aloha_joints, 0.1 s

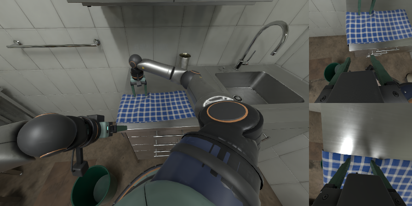R joints 61 52 -55 80 -110 97 -116, 497 -367 924, 1 -1 -100, -67 -75 0, 63. L joints 108 12 -98 121 77 -58 71, 331 -99 1038, 26 -44 -86, -72 -68 12, 63. Torso joints 378. Head -48 48. Camera 92 -58 1396, 45 -50 -74, -74 -67 0
[1.885, 0.208, -1.716, 2.104, 1.350, -1.017, 1.240, 0.79, 1.064, 0.907, -0.962, 1.405, -1.914, 1.699, -2.033, 0.79, 0.378, -0.839, 0.839]

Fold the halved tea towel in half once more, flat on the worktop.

[1.885, 0.207, -1.716, 2.101, 1.352, -1.017, 1.238, 0.79, 1.057, 0.907, -0.964, 1.401, -1.914, 1.693, -2.036, 0.79, 0.378, -0.839, 0.839]
